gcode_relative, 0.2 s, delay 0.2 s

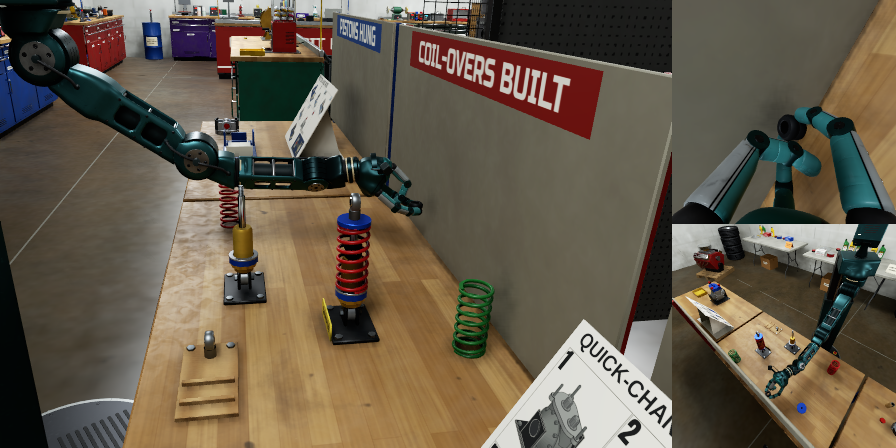R 727 -407 127, 65 -55 -52, -40 33 -86, 36, tips 0 30 107, 21 12 155, -22 13 156. Base. Camera -209 -1233 566, 60 71 -38, 77 -64 3

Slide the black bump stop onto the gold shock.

G91 G1 X-21.9 Y2.3 Z7.7 A0.5 B-3.6 C-3.5 S21.2
